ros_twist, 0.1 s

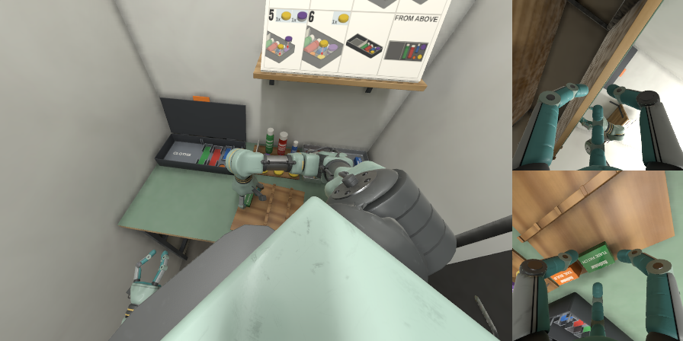R 378 -269 861, 5 -7 -100, 45 89 -4, 66, tips 0 -41 147, 36 20 146, -35 20 147. L 439 111 777, 66 -75 0, 66 58 49, 33, tips 0 25 147, 21 -12 147, -22 -12 147. Base. Head -42 52. Camera 80 -51 1504, 46 -41 -79, -67 -74 0

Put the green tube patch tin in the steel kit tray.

right_twist: {linear: {x: 0.006, y: 0.007, z: -0.044}, angular: {x: 0.00, y: 0.00, z: 0.00}}
right_gripper: {position: 0.066}
right_thumb: {thumb_x: 0.000, thumb_y: 0.000, thumb_z: 0.000}
right_index: {index_x: 0.000, index_y: 0.000, index_z: 0.000}
right_middle: {middle_x: 0.000, middle_y: 0.000, middle_z: 0.000}
left_twist: {linear: {x: 0.000, y: 0.000, z: 0.000}, angular: {x: 0.00, y: 0.00, z: 0.00}}
left_gripper: {position: 0.033}
left_thumb: {thumb_x: 0.000, thumb_y: 0.000, thumb_z: 0.000}
left_index: {index_x: 0.000, index_y: 0.000, index_z: 0.000}
left_middle: {middle_x: 0.000, middle_y: 0.000, middle_z: 0.000}
cmd_vel: {linear: {x: 0.000, y: 0.000}, angular: {z: 0.00}}
head: {pan: 0.00, tilt: 0.00}
